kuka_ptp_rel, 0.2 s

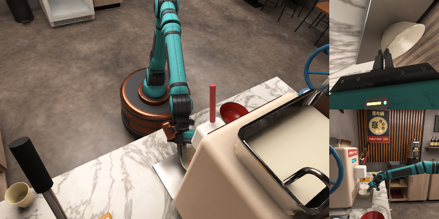R joints -21 7 102 4 31 27, 800 297 60, 59 27 -76, 4 93 36, 6. Camera 1220 239 871, -62 -7 -78, -24 97 10

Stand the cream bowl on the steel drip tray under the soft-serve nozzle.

PTP_REL {A1 -0.03, A2 0.03, A3 0.04, A4 -0.07, A5 -0.12, A6 0.09}
GRIP(33.0)
